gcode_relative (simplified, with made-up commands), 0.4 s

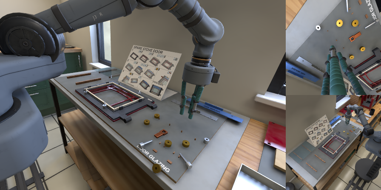R 617 -143 90, 0 0 -100, -100 1 0, 30. Base. Camera 125 -335 385, 67 61 -43, 70 -72 7

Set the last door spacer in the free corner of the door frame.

G91 G1 X-13.0 Y-81.9 Z-6.7
